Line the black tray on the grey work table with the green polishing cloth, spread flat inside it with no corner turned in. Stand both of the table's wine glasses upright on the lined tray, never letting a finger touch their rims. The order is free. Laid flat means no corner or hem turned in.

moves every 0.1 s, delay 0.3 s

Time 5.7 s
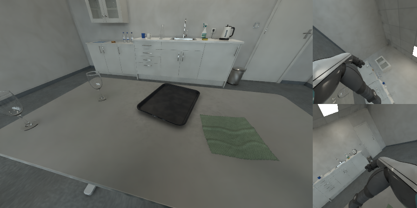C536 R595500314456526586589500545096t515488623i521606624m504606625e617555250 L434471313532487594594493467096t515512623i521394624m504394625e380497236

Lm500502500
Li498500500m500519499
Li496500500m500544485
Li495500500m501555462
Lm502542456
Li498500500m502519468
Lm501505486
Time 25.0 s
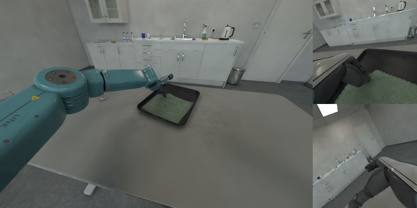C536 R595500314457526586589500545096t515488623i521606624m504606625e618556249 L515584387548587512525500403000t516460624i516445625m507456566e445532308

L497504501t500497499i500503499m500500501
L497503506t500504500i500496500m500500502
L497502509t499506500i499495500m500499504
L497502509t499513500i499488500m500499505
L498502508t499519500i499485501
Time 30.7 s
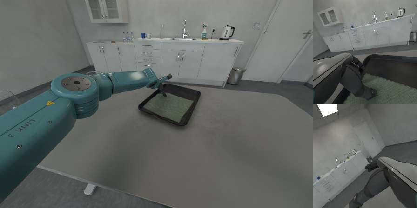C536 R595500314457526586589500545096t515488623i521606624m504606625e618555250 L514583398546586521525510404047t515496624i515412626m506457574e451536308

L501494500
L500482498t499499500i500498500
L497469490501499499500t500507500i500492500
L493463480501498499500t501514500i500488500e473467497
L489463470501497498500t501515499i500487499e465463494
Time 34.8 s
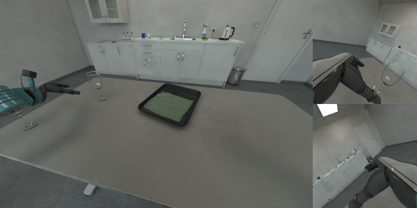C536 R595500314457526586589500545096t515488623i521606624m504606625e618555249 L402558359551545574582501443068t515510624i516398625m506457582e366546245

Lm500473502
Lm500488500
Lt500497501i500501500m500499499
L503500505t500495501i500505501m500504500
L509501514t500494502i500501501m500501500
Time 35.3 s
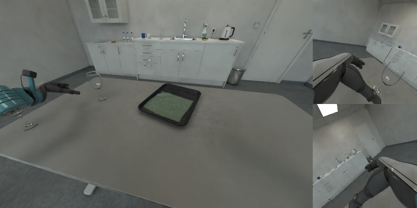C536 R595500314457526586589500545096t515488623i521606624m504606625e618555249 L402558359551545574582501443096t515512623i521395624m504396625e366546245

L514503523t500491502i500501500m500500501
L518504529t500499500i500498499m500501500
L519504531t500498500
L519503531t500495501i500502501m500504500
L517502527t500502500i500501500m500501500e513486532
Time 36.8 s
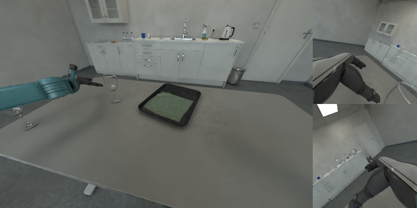C536 R595500314457526586589500545096t515488623i521606624m504606625e618555249 L417561383551545574582501443090t515507624i521403627m504400625e376536272

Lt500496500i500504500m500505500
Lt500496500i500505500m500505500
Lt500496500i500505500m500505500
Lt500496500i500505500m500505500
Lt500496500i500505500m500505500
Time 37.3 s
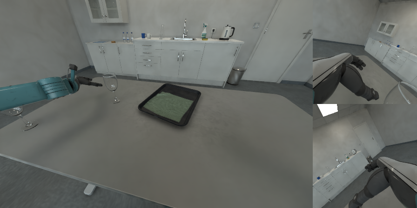C536 R595500314457526586589500545096t515488623i521606624m504606625e618555249 L417561383551545574582501443079t515500625i521405625m504408625e376536272

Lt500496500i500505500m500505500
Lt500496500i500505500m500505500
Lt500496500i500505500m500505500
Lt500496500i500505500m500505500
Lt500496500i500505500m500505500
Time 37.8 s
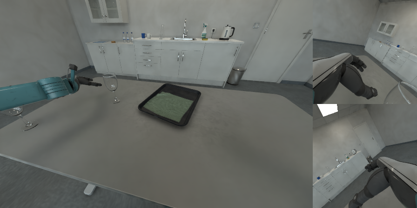C536 R595500314457526586589500545096t515488623i521606624m504606625e618555249 L417561383551545574582501443066t515494625i521412625m504414625e376536272

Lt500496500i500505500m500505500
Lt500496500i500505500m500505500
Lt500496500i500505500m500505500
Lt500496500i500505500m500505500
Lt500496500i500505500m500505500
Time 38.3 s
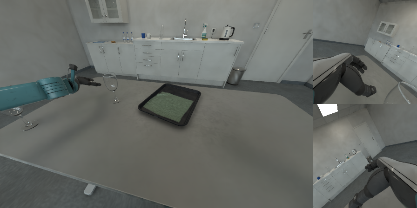C536 R595500314457526586589500545096t515488623i521606624m504606625e618555249 L417561383551545574582501443053t515489625i521419625m505422625e376536272

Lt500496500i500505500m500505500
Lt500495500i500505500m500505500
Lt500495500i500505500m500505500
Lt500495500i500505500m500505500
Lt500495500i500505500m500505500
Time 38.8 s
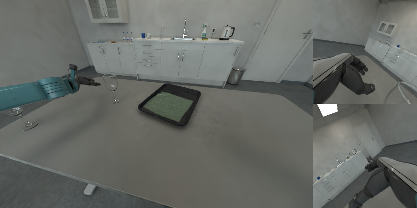C536 R595500314457526586589500545096t515488623i521606624m504606625e618555249 L417561383551545574582501443038t515482625i521428625m505431625e376536272

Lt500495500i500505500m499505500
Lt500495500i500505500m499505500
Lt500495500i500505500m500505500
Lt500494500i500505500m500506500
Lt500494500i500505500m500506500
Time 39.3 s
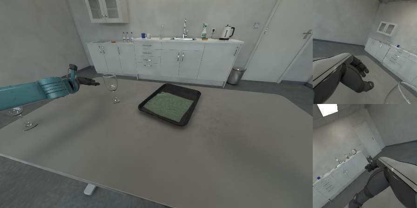C536 R595500314457526586589500545096t515488623i521606624m504606625e618555249 L417561383551545574582501443023t515475625i521435625m504438626e376536272

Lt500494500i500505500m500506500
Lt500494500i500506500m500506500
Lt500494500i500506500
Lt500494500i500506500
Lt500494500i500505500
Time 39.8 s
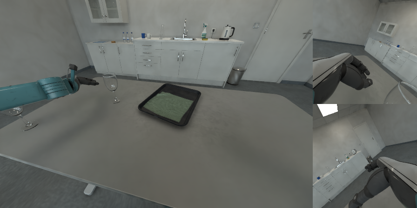C536 R595500314457526586589500545096t515488623i521606624m504606625e618555249 L417561383551545574582501443009t516468625i521442626m504446626e376536272

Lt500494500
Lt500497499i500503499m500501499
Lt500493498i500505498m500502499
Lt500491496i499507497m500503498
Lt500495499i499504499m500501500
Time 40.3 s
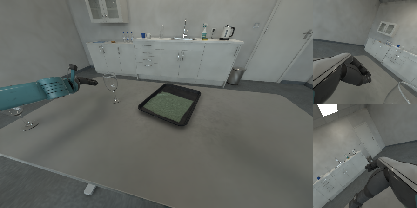C536 R595500314457526586589500545096t515488623i521606624m504606625e618555249 L417561383551545574582501443000t515460625i521449626m504450625e376536272

Lt500497499i499503499
Lt501497499
L495499496500501500500t501502500i500498500m500494501
L489498489500503500500t500522503i501482503m499478504
L485497481500505500500t500541501i502462502m500461502
L486497477500506500500t500543499i500460500m501461500
L493498475500507500500i499471498
L504498475500508500500i499483497m501484497
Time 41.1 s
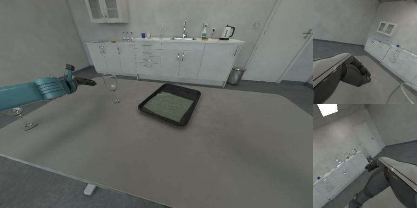C536 R595500314457526586589500545096t515488623i521606624m504606625e618555249 L414560380553545572581501441016t515470626i521439628m503437628e373538266

L514498476500509500500m500492498
L519498479499508500500
L520499483499506500500
L518499487500505500500
L512500491500504500500
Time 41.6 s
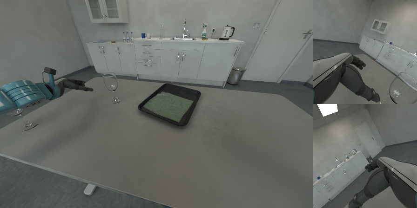C536 R595500314457526586589500545096t515488623i521606624m504606625e618555249 L416559366562545564572501430091t515506624i521400626m504401625e368543254

hold
hold
hold
L510501509
L520502518
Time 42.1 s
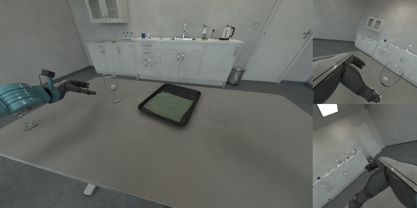C536 R595500314457526586589500545096t515488623i521606624m504606625e618555249 L422559361566546560567501426092t515507624i521400626m504400625e368543253

L527504524
L528504525e515483536
L526502524
L522501520
L517503515
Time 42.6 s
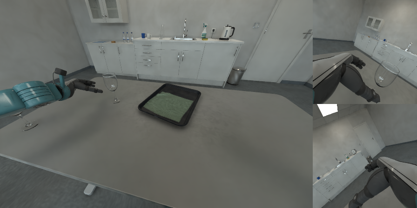C536 R595500314457527586589500545096t515488623i521606624m504606625e618555249 L431560369566546560567500426092t515507624i521400625m504400625e373538266

L512501511
L506501506
hold
L500500500
Lt500497500i500503500m500503500
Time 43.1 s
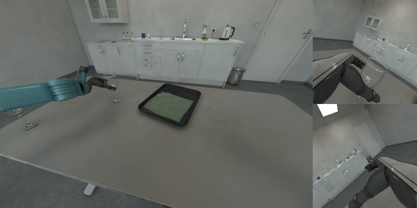C536 R595500314457527586589500545096t515488623i521606624m504606625e618556249 L440561377566546560567500426092t515507624i521400625m504400625e379534275

Lt500494500i500505500m500505500
Lm500505500
Lt500495500i500504500m500505500
Lt500495500i500504500m500505500
Lt500495500i500504500m500505500
Lt500495500i500504500m500505500
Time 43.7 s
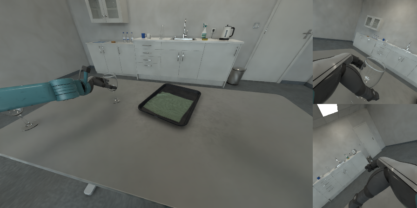C536 R595500314457526586589500545096t515488623i521606624m504606625e618556249 L440561378566546560567500426082t515501624i521404626m504404625e379534275

Lt500495500i500504500m500505500
Lt500495500i500504500m500505500
Lt500495500i500504500m500505500
Lt500495500i500504500m500505500
Lt500496500i500504500m500505500
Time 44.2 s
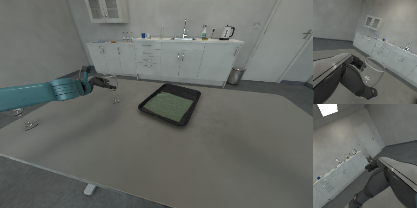C536 R595500314457526586589500545096t515488623i521606624m504606625e618556249 L440561378566546560567500426069t515495624i521410626m504411625e379534275

Lt500496500i500505500m500505500
Lt500501500i500499500m499500500
Lt500494500i500503500m500501500
Lt501487499i500506500m500503499
Lt501483498i500510499m500505499
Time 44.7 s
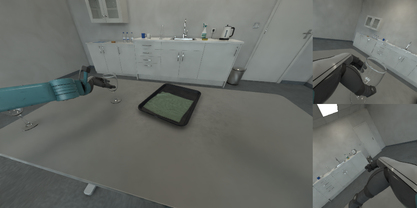C536 R595500314457526586589500545096t515488623i521606624m504606625e618556249 L440561378566546560567500426058t515489624i521415625m504418625e379534275

Lt501485498
Lt501484498i500512499m500507499
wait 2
L499491499
L498483498
L498479498
L498479498
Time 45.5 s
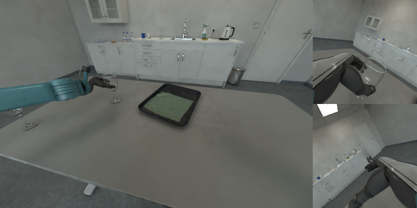C536 R595500314457526586589500545096t515488623i521606624m504606625e618556249 L440561378566546560567500426055t515487624i521416625m504419625e379534275

L499480499
L499483499
L499490499
hold
hold
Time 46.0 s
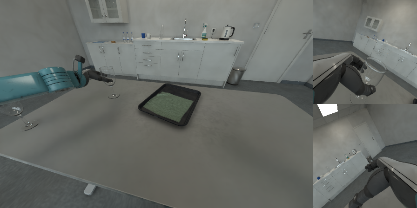C536 R595500314457526586589500545096t515488623i521606624m504606625e618556249 L439550377566546560567500426055t515487624i521416625m504419625e378532274

hold
L513500498500502500500e503495505
L527500496500505500500e507491509
L539500494500507500500
L544500493500508499500
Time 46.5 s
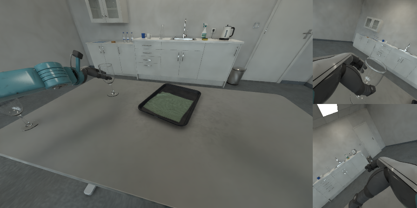C536 R595500314457526586589500545096t515488623i521606624m504606625e618555249 L441549376566546559566500425055t515487624i521416625m504419625e379531274

L547501493500509500500
L548500493500510500500e517492518
L548500493500509500500e519490518
L547500493500509500500e520492518
L547501493500509500500e521494518
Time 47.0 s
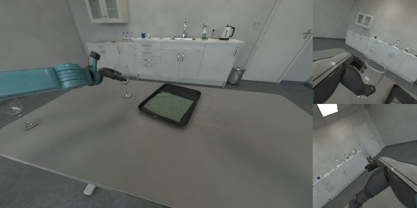C536 R595500314457527586589500545096t515488623i521606624m504606625e617555249 L462549373574546550556500417055t515487624i521416625m504419625e384528280

L547501493500509500500e523494518
L548500493500509500500e525494518
L548500493500509499500e527496518
L547500494500509499500e528497517
L547499493501509500500e528496515
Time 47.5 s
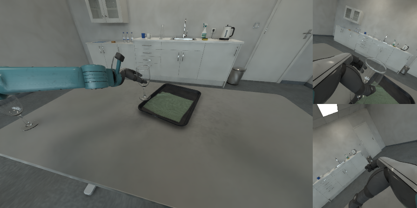C536 R595500314457526586589500545096t515488623i521606624m504606625e618555249 L490550368581546535540500408055t515487624i521416625m504419625e398523292

L547500493500509500500e532496515
L548501493500509500500e533497514
L548500493500509500500e533497512
L545501493500509500500e533500511
L534510495500507500500e524508509
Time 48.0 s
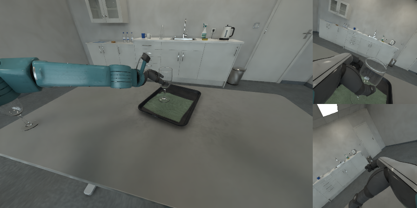C536 R595500314457527586589500545096t515488623i521606624m504606625e618555249 L516550363586546521524500403055t515487624i521416625m504419625e414521300

L520520497500504500500e513519508
L509521499e506524507
L503518500e500520504
L500512500e499512502
L499507500e499507501
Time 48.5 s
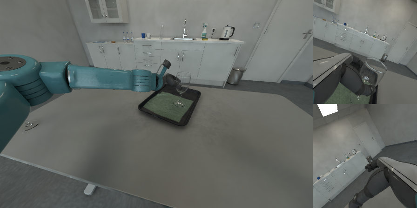C536 R595500314457527586589500545096t515488623i521606624m504606625e617555249 L531556361588546512514500401055t515487624i521416625m504419625e425524305

Le499503500
L499501500
hold
hold
Lt501488499i499508500m501505500
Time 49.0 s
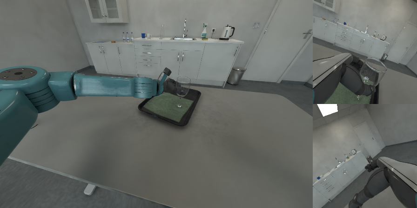C536 R595500314457526586589500545096t515488623i521606624m504606625e618556249 L531560361588546512514500401055t515487624i521416625m504419625e425531306

Lt500496500i499503500m500502500
Lt500501500i500499500m500499500
Lt500501500i500499500m500499500
Lt500501500i500498500m500498500
Lt500502500i500498500m500497500
Lt500507500i500494500m500494500
Lt500512500i500490500m500489500
Lt500515500i500486500m500485500
Li500491500
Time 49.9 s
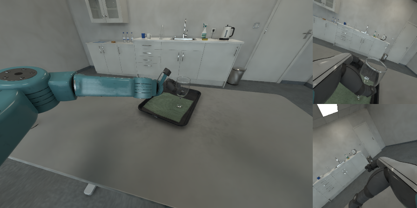C536 R595500314457526586589500545096t515488623i521606624m504606625e618556249 L531560361588546512514500401061t515490625i521413625m504416625e425531306

Lt500506500i500497500
hold
L499500500
L489499498
L476497496
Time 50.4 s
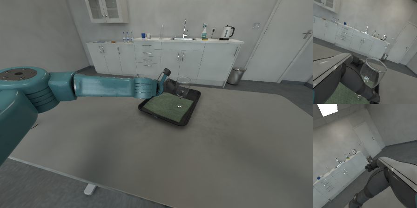C536 R595500314457526586589500545096t515488623i521606624m504606625e618556249 L531560361588546512514500401092t515507625i521400626m504400625e425531306

L463494495e467495489
L456493494e460493484
L451491492500498500500e458493480
L450489490500495500500e456496476
L450486487500490500500e461497475
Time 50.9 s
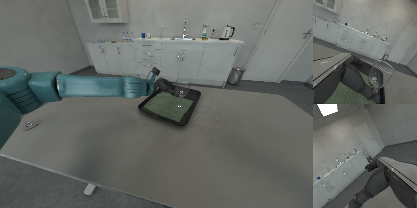C536 R595500314457526586589500545096t515488623i521606624m504606625e617556249 L517558359588546513514500401092t515507625i521400626m504400625e412529301

L452484485500486500500e464497474
L453484485500484500500e468497474
L456484485500484500500e473496475
L464487488500487500500e480500480
L475490492500490500500e487501487
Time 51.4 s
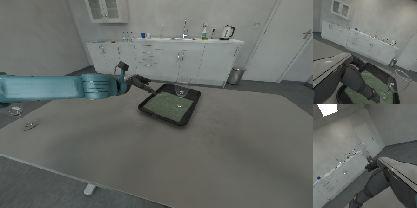C536 R595500314457526586589500545096t515488623i521606624m504606625e618555249 L491551353584545530533501406092t515506625i521400626m504400625e392527288

L487496496e494499493
L496499499e499500498
hold
hold
hold
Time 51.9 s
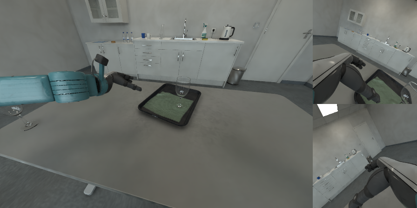C536 R595500314457526586589500545096t515488623i521606624m504606625e617555249 L479547349579545542547501412092t515506625i521400626m504400625e385527282

hold
R500501500
hold
Re500500496 L500501500e501495500
Re499499493 Le501493499
R500500500e499499491 L500500500500500500500e502492499
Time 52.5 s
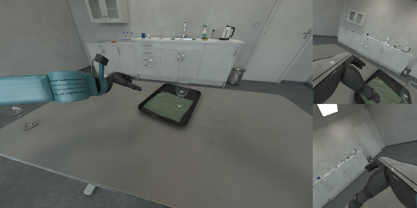C536 R595500314457527586589500545096t515488623i521606624m504606625e618555249 L479547349579545542547500411092t515506625i521400626m504400625e385528282

Re499500491 Le502492499
Re498499489 Le502491499
Re498498487 Le502489498
Re497498486 Le503488498
Re497498485 Le503488498
